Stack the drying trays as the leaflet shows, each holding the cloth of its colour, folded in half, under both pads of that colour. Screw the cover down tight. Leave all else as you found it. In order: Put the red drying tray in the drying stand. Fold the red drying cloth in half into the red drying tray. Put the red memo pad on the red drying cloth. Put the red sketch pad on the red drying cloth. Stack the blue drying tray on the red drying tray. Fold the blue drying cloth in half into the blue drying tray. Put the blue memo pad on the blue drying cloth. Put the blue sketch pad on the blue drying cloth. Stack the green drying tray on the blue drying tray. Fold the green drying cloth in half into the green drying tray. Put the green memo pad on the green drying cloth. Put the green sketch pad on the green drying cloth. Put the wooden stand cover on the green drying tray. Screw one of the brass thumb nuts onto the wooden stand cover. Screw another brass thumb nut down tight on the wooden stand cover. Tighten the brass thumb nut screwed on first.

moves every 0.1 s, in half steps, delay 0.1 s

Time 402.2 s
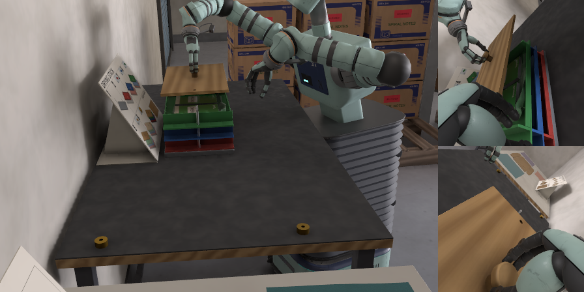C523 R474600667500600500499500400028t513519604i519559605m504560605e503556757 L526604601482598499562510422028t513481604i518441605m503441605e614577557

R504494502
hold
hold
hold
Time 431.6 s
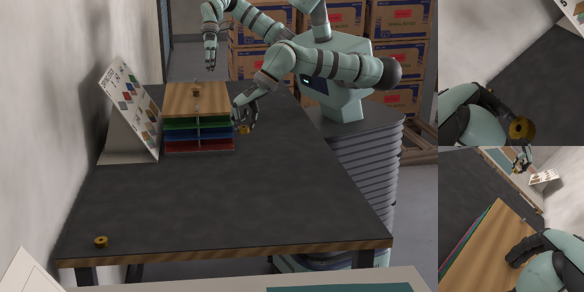C523 R490598667500600499486499401045t513511605i517568605m503568605e507552762 L512607542500600500596500527013t514479604i513443605m505462553e605580556

L463486578500522500500
L462488580500522500500
L465486578500522500500
L465486578500522500500e454498511
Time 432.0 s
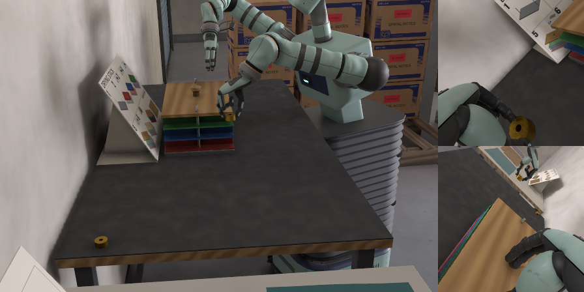C523 R490598667500600499486499401045t513511605i517568605m503568605e507552762 L503605559500600500599500510013t514478604i513443605m505462553e596580558

L464486578500524502500e448494514
L463486578502524500500
L463486578502522500500
L463488576500522502500
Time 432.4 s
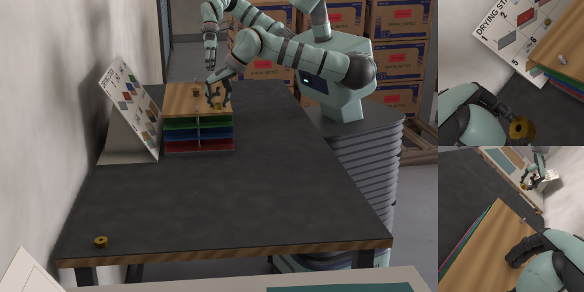C523 R490598667500600499486499401045t513511605i517568605m503568605e507552762 L494603576500600500600500492013t514479604i513443605m505462553e585579561

L465488574500522502500
L467490571500518500500
L470494563500514500500
L473500555500512500500
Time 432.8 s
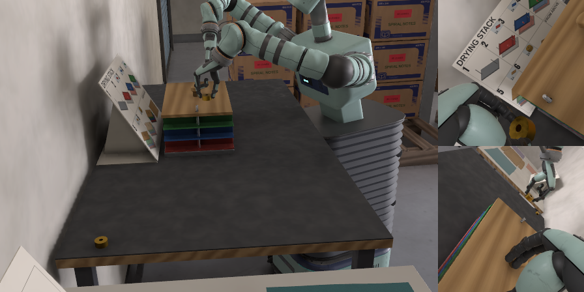C523 R490598667500600499486499401045t513511605i517568605m503568605e507552762 L486601591500600500597500477013t514478604i513443605m505462553e575579566

L476506546500508502500t500483495
L482510534
L487512523
L492512515
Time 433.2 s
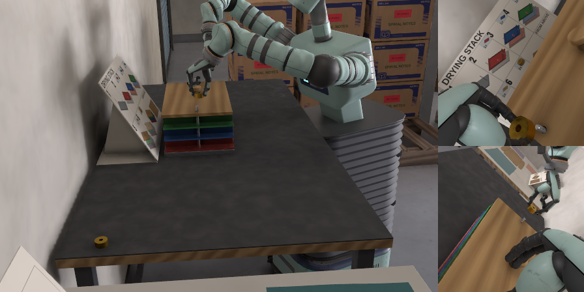C523 R490598667500600499486499401045t513511605i517568605m503568605e507552762 L481603600500600500596500473013t513478604i513443605m505462553e569581569

L497512510
L500510504
L502506502
L504502500
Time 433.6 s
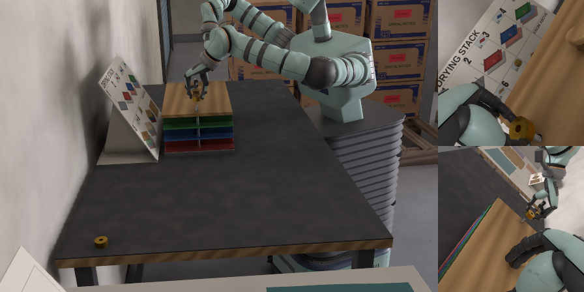C523 R490598667500600499486499401045t513511605i517568605m503568605e507552762 L479606602500600500596500473013t512478604i513443605m505462553e568582570

L504500500
L502500500
hold
hold
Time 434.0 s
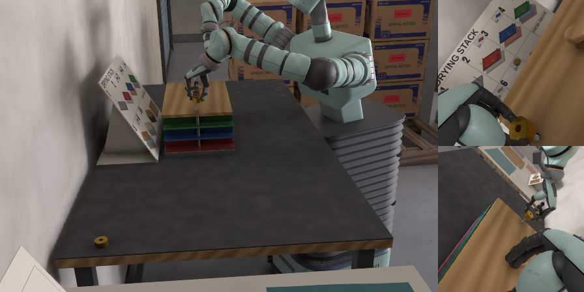C523 R490598667500600499486499401045t513511605i517568605m503568605e507552762 L479607602499600500596500473013t512478604i513443605m505462553e568582569

hold
hold
hold
L504496500t502483495
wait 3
L502498500
hold
L502500500
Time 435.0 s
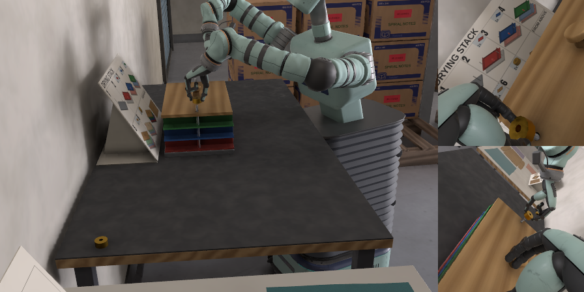C523 R490598667500600499486499401045t513511605i517568605m503568605e507552762 L479608601499600500596500473013t513478604i513443605m505462553e568583569

L502500500500500498500
L502500500
L502500500
L502500500
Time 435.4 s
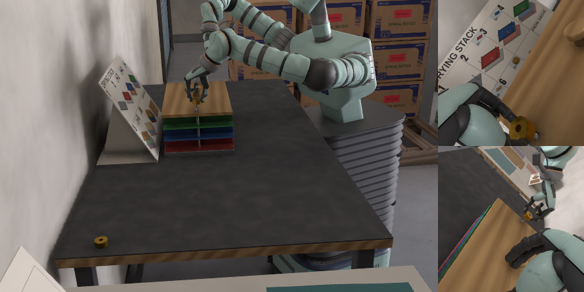C523 R490598667500600499486499401045t513511605i517568605m503568605e507552762 L479609601501600500596499473013t513478604i513443605m505462553e568583569

L502500500
hold
L502498500
L502498500
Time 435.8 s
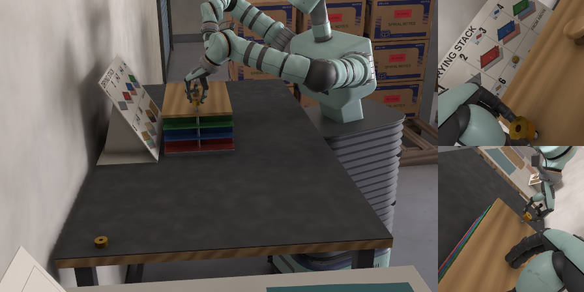C523 R490598667500600499486499401045t513511605i517568605m503568605e507552762 L479609601500600500596500473013t513478604i513443605m505462553e568583569

L504500502
L504500502
hold
L502498500
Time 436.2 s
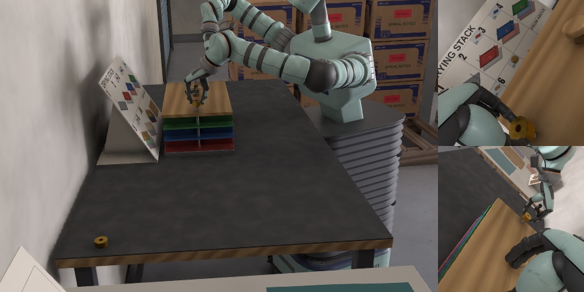C523 R490598667500600499486499401045t513511605i517568605m503568605e507552762 L479610601500600500596500473013t513478604i513443605m505462553e568584569

L502500500t503483495
hold
hold
L504500500
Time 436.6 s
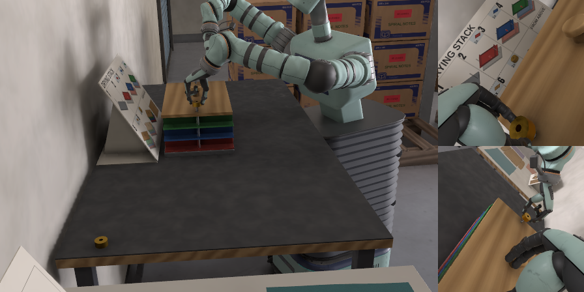C523 R490598667500600499486499401045t513511605i517568605m503568605e507552762 L479610601500600500596500473013t514478604i513443605m505462553e568584569

hold
L502498500
L502500500
hold
